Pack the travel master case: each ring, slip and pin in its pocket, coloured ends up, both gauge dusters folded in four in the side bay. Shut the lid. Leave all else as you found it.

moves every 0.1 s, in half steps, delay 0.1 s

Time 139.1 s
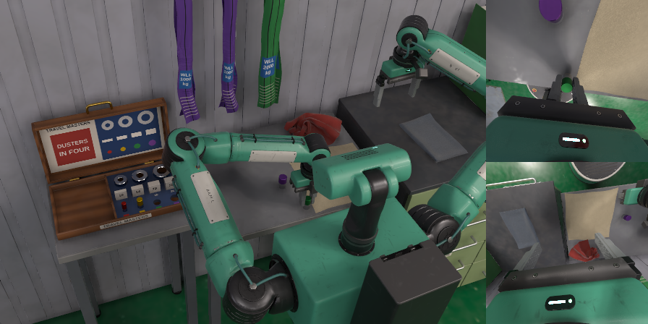C545 R616745561500600500408500460110e692726523 L558818525500600500594500534021e470746501

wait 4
L497498497
hold
hold
hold
L500488500
L498474499e501482494
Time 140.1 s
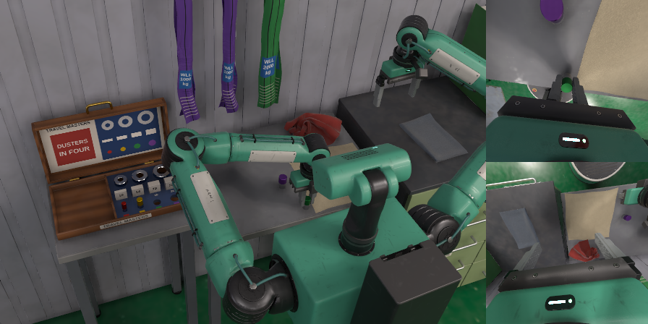C545 R616745561500600500408500460110e692726523 L558818525500600500594500534020e470746501

L499452497
L495434496
L477430498
L454440499
L431462497
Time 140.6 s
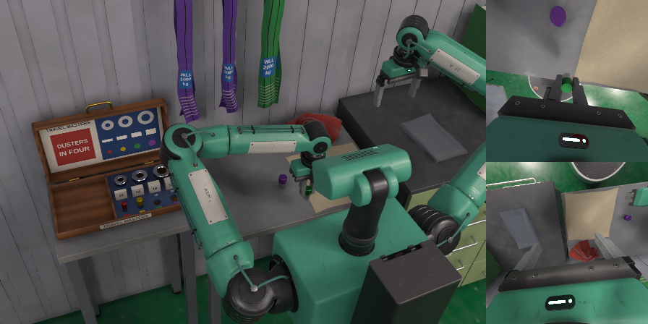C545 R616745561500600500408500460110e692726523 L556805525500600500594500534020e468739497

L417486494
L411496496e431506455
L411500496
L411498496
L412498495
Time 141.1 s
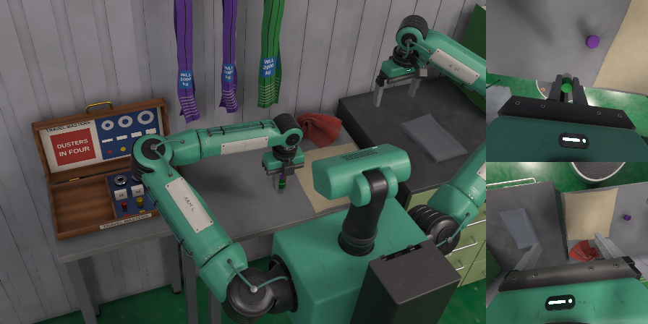C545 R615745561500600500408500460110e692726523 L534800525500600500594500534020e450739486

L411498496
L411500496e446512446
L411498496e449512443
L411498496e452514442
L411498496e455518444
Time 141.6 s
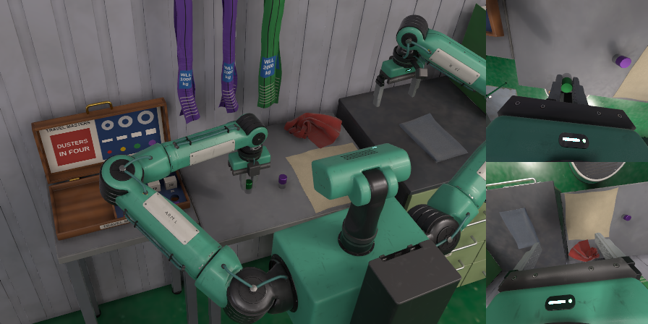C545 R616745561500600500408500460110e692726523 L510800524500600500594500534020e434743471

L411498496e460516444
L411498496e463516446
L411498496e467518447
L411498496e471518449
L411498496e474516451
